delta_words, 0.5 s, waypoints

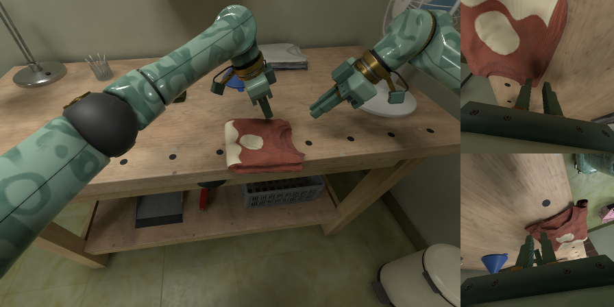R 213 316 405, -54 84 8, -20 -4 -98, 14. L 97 338 434, 42 91 3, -13 2 99, 21. Base. Head 0 50. Camera 1279, 0 77 64, 100 0 0

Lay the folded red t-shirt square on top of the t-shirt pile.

R right 0 L left 59 up 52 near 61 tipaway 8 tipleft 2 open 10
